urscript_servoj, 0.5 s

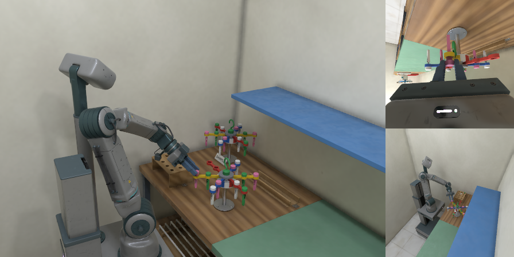R joints 13 -21 56 135 -38 58 105, 346 114 169, 55 -51 -66, 68 73 0, 21. Torso joints 376. Base. Camera -287 -1035 934, 43 81 -40, 89 -46 3
servoj([0.2314, -0.3594, 0.9763, 2.3533, -0.6572, 1.0124, 1.8342])
rq_move(207)
set_torso([0.376])
set_base([0.000, 0.000, 0.0000])

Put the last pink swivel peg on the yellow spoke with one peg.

servoj([0.2354, -0.3548, 0.9837, 2.3603, -0.6612, 1.0048, 1.8450])
rq_move(174)
set_base([0.000, 0.000, -0.0002])
